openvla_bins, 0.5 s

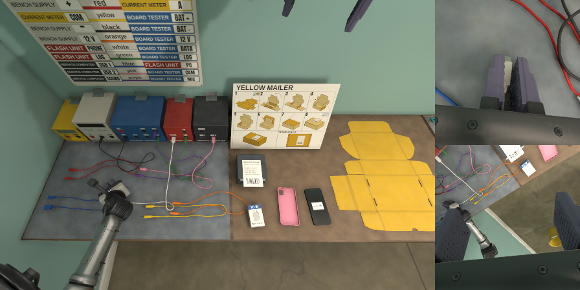R 172 -224 329, 0 48 88, 90 38 -21, 94. L -441 167 822, -54 -32 78, 77 -57 31, 11. Base. Camera 823, 0 -48 -88

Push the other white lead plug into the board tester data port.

128 128 128 128 128 128 255 137 101 101 128 136 142 0 128 128 128
